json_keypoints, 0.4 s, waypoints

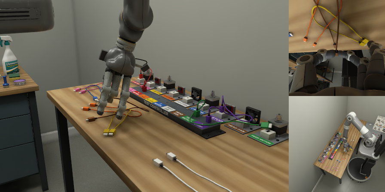R 340 26 81, -30 23 -93, -37 -92 -11, 5, tips 0 -16 158, 30 99 174, 0 12 160, -30 100 174. Base. Camera -84 -749 378, 57 76 -31, 80 -60 -1
{"arm": {"points": [376.1, -0.8, 192.7, 344.8, 38.1, 82.8, 335.5, 14.8, 80.1], "thumb": [0.0, -16.3, 158.4], "index": [30.3, 99.3, 173.6], "middle": [0.0, 12.2, 160.5], "ring": [-30.3, 99.7, 173.9]}, "base": [0.0, 0.0, 0.000]}

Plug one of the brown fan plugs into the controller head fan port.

{"arm": {"points": [384.1, -7.6, 211.0, 400.9, 36.1, 100.1, 388.3, 21.8, 94.3], "thumb": [0.0, -3.9, 150.9], "index": [30.3, 96.4, 175.5], "middle": [0.0, -6.3, 149.0], "ring": [-30.3, 96.5, 175.6]}, "base": [-0.1, 0.0, 0.000]}
